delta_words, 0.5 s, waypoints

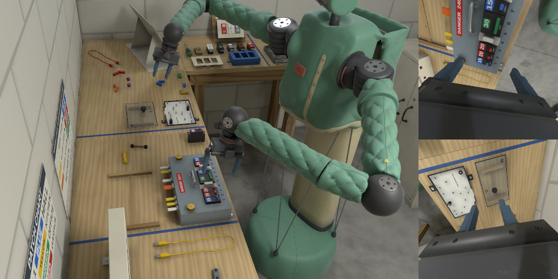R -178 904 1677, -28 96 -4, -94 -28 -20, 47. L 85 965 1106, -18 98 -9, 96 20 20, 105. Base. Camera 1137, 3 60 80, 100 -5 0

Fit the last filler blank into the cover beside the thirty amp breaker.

R right 0 L right 55 up 48 near 40 tipnear 3 tipleft 4 open 5 B500500500
